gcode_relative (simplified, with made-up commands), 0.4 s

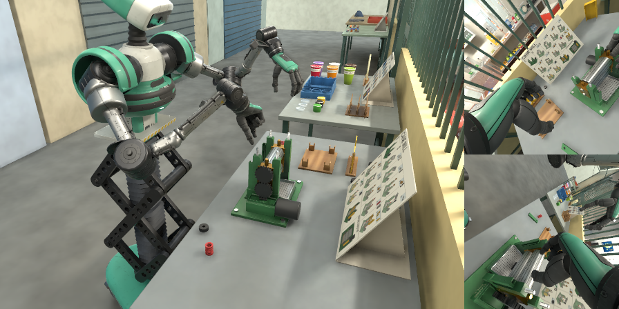R 455 -27 237, 34 5 -94, -14 99 1, 25, tips 15 19 125, 15 74 126, 6 44 74, -10 41 65, -21 39 59. L 500 219 335, 0 -1 -100, -94 34 0, 62, tips 15 -8 124, 21 -85 126, 4 -86 125, -13 -86 121, -27 -88 109. Base. Camera 777 -1057 706, -32 84 -44, 93 36 -1

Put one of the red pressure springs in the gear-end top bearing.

T1 G91 G1 X-17.0 Y-86.3 Z-42.8 A0.2 B-0.5 C3.5 S25.1
T2 G91 G1 X0.0 Y0.0 Z0.0 A0.0 B0.0 C0.0 S62.0
